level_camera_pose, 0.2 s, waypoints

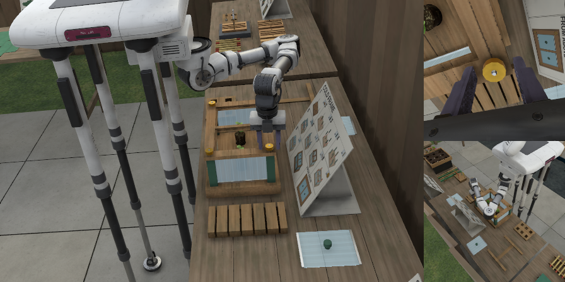R 91 868 1213, 0 100 -1, 99 -1 -14, 46. Base. Camera 1058, -6 56 82, 99 11 0
R523717553500600499599499486046 B500500500

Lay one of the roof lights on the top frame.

R523716553500600499599499486046
